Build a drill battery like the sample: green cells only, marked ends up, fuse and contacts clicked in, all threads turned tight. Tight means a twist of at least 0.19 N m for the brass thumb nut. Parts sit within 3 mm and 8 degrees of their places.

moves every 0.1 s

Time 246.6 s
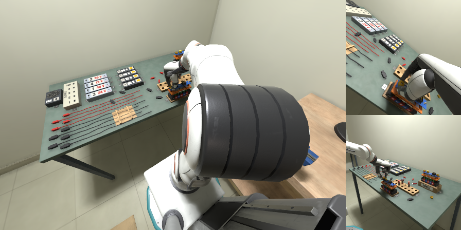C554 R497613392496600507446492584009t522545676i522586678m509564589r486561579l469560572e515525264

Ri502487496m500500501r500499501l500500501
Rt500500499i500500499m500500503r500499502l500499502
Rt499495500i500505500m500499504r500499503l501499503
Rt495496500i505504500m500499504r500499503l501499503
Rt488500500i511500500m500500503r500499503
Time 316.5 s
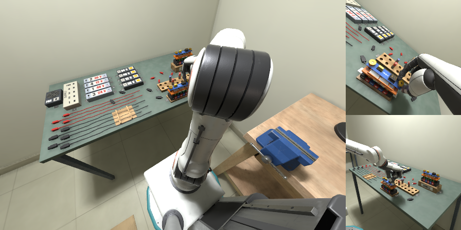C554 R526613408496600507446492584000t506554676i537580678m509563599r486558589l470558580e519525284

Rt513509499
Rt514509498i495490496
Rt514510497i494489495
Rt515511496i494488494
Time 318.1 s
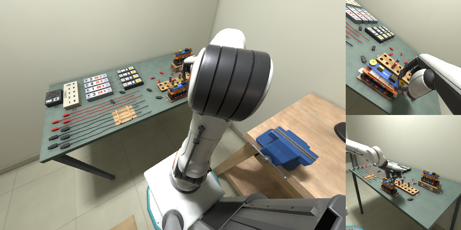C554 R525613407496600507446492584005t504548677i538585679m509563599r486558589l470558580e519525284

Rt506512499i497488497
Rt512514498i493484495
Rt514510499i493487496
hold
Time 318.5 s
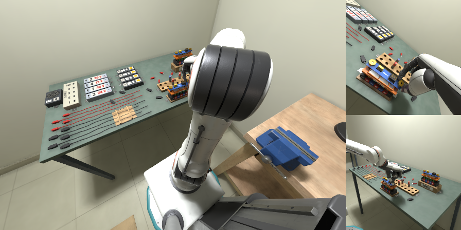C554 R526613408496600507446492584000t506554676i537580678m509563599r486558589l470558580e519525284

Rt514508499i495489496
Rt514509497i494489495
Rt514510497i493488495
Rt514512496i493488495
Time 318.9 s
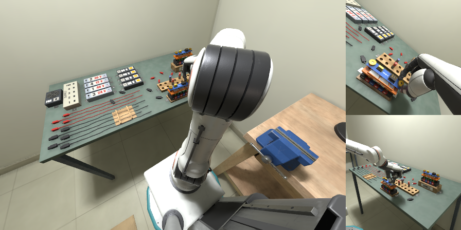C554 R526613408496600507446492584002t511550677i532584679m509563599r486558589l470558580e519525284

Rt514514495i495486494
Rt513515495i496485495
Ri497485495
Rt505516495
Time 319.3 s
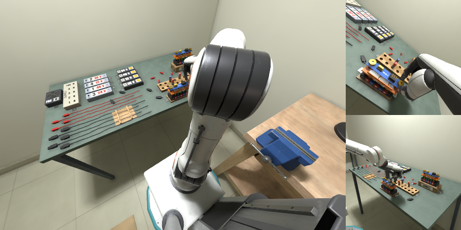C554 R526613408496600507446492584006t519547677i523586679m509563599r486558589l470558580e519525284

Rt503509497i500491497
Rt502499499i501501499
Rt502495500i500505500
Ri500504500
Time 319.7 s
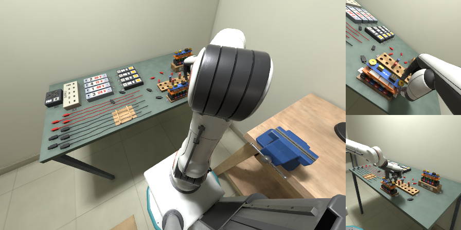C554 R526613408496600507446492584009t520545676i523588678m509563599r486558589l470558580e519525284

hold
hold
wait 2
Ri499500500m499499505r500499503l500499502
Rm499498506r500498504
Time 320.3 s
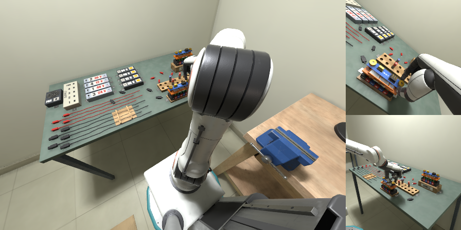C554 R526613407496600507446492584014t521542677i522591678m509562600r486558590l469557581e519525284

Rt500502500i499498500m500499505r500499504l501498504
Rt500506500i500494500
Rm500501501
Rt500505500i501493500
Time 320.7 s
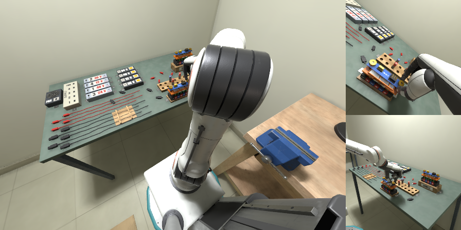C554 R526613408496600507446492584008t521545677i522588679m509562605r486557594l470555584e519525284

Rt501504498i501494498m500500499
Rt501510497i502489496m500500496r500500496l500501497
Rt501515495i502484494m500499495l501500496
Ri502485495m500500495r500500496l501501496
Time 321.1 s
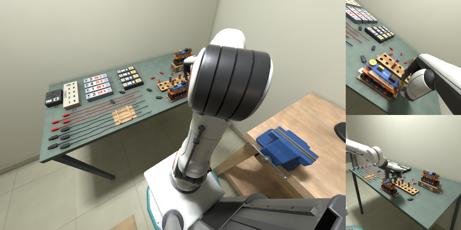C554 R525613408496600507446492584007t521546676i522586678m509562601r486557590l470556581e519525284

Rt501515496m500500495r500500496l501501496
Rm500500496r500500496
Rm500500496r499501496l500501497
Rm500500496r499501496l500501497
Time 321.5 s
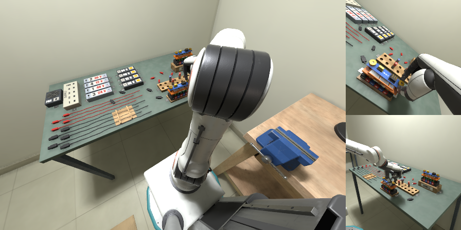C554 R526613408496600507446492584007t521546676i522586678m509562597r486557586l470557577e519525284

Rm500500496r500501496l500501497
Rt502515496m500500496r500501496l500501497
Rm500500496l500501497
Rm500501497r499502498
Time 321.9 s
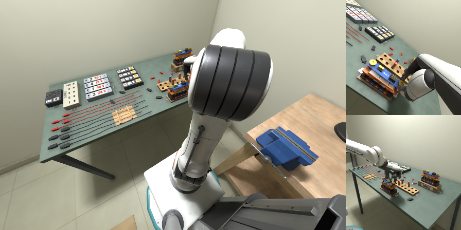C554 R526613408496600507446492584007t521546676i522586678m510562591r486558581l469559573e519525284

hold
Rm500502498r499502499
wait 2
Rt501512497i502488497m500499502r500499501l500500501
Rt500498500i500502500m500499503r500499503l500499502
Rt499495500i501505500m500499504r500499503l501499503
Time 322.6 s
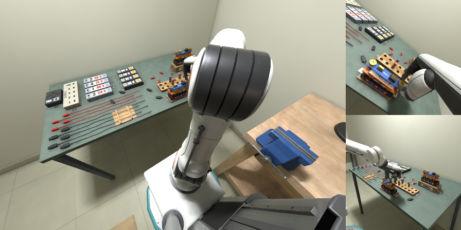C554 R526613408496600507446492584008t521546676i522587678m510563590r486559581l469559573e519525284

Rt494496500i505503500m500500504r500500503l501499503
Rt488501500i512499500m500500503r500500503
Rt484507500i514494500m500500503l501500502
Rt487509500i512492500r500499502
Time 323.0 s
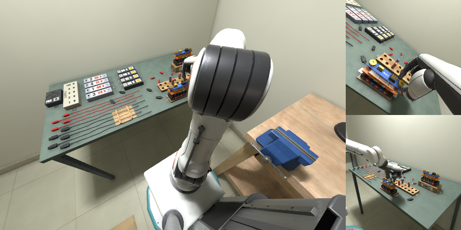C554 R526613407496600507446492584007t506546677i536586678m510563595r486559585l469558577e519525284

Rt496510500i504491499m500500502r500499502l501500502
Rt507512499i497488497
Rt512514498i492483495m500500502r500500501
Rt514509499i493487496r500500501
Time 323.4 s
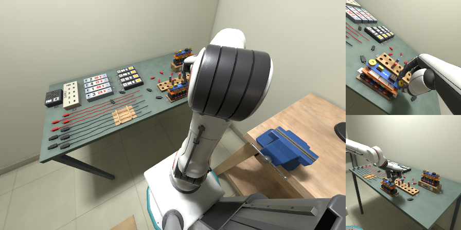C554 R526613408496600507446492584000t506555676i537580678m510563597r486558587l469558578e519525284

hold
Rt514508498i495489495l500500501
Rt514510497i495488495r500500501
Rt514511496i493488494
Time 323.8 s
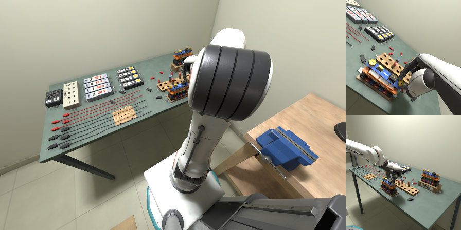C554 R526613408496600507446492584001t510551677i533583679m510563598r486558588l469558579e519525284

Rt514512496i493487495m500500501
Rt514513495i494486494
Rt513515495i496485494
Rt512516495i498485495
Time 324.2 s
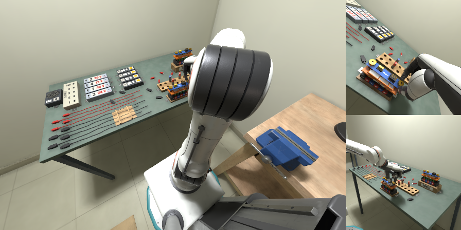C554 R526613408496600507446492584007t518547677i524586678m510563599r486558588l469558579e519525284

Rt504499500i497500500
Rt502497500i499503500
Rt501495500i500504500
Rt498497500i503503500
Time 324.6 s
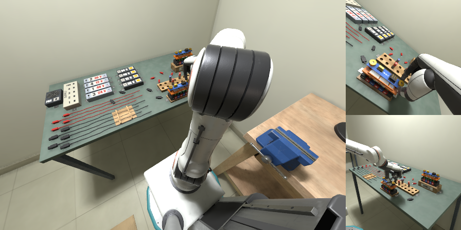C554 R525613407496600507446492584013t520543677i522590679m510563599r486558588l469558580e519525284

Rt491500500i509500500
Rt485505500i514495500
Rt485509500i514492500
Rt492509499i507492499
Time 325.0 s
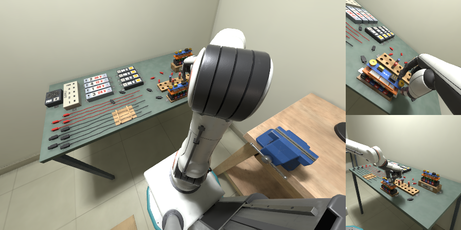C554 R525613407496600507446492584007t506546677i537586679m510563599r486558588l469558580e519525284

Rt503511499i499490498
Rt511514498i494485495
Rt512514498i493483495
Rt513508499i495489496
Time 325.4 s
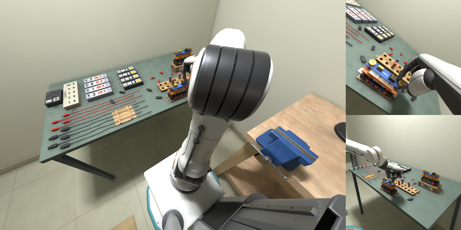C554 R526613408496600507446492584000t506554676i537580678m510563599r486558588l469558580e519525284

Rt513508499i494489496
Rt514508498i494489495
Rt514510497i493489495
Rt515511496i494488494
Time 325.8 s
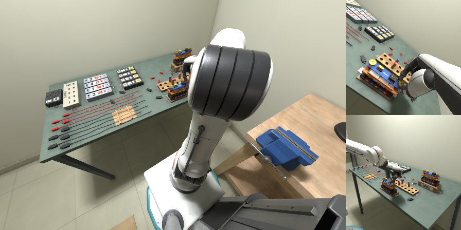C554 R526613408496600507446492584003t511550677i531584679m510563599r486558588l469558580e519525284

Rt514513496i494487495
Rt513514495i495486494
Rt512516495i496485495
Rt511516495
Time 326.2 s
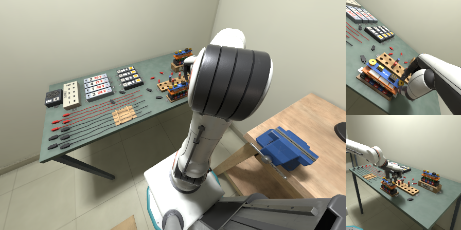C554 R526613408496600507446492584007t519547677i522586678m510563599r486558588l469558580e519525284

Rt503498500i499501500
Rt501495500i500504500
Rt500495500i502504500
Rt494498500i507501500
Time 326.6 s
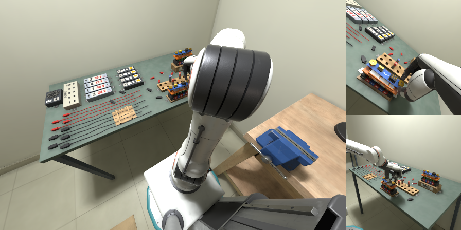C554 R525613407496600507446492584013t520542677i523590678m510563599r486558588l469558580e519525284

Rt487503500i512497500
Rt484508500i514493500
Rt489509499i510492499
Rt499510499i503491498
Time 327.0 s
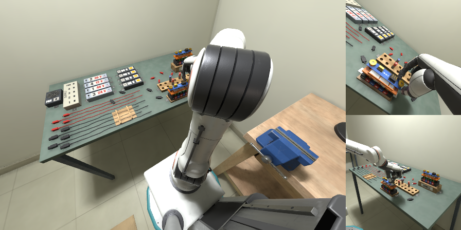C554 R526613408496600507446492584002t503550676i539584678m510563599r486558588l469558580e519525284

Rt508513499i496487497
Rt512514498i493483495
Rt513509499i494488496
Rt513508499i494489496
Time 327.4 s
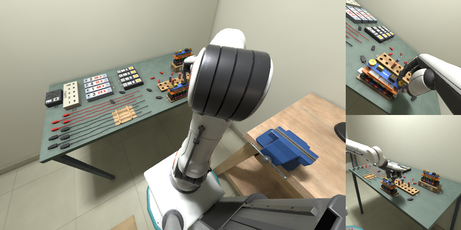C554 R526613408496600507446492584000t507553677i536580678m510563599r486558588l469558580e519525284

Rt513509498i494489496
Rt514510497i494489495
Rt515511496i494488494
Rt515512496i494487495
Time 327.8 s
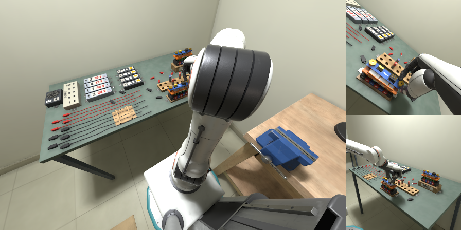C554 R526613408496600507446492584003t511549676i531584678m510563599r486558588l469558580e519525284

Rt515514496i494486495
Rt514515495i495485494
hold
Rt504499499i498501499
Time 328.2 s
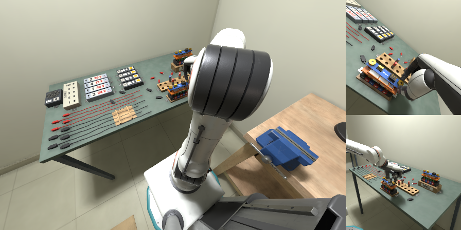C554 R526613408496600507446492584007t520547677i522586678m510563599r486558588l469558580e519525284

Rt502496500i500503500
Rt501495500i500504500
Rt497497500i504502500
Rt489501500i510499500
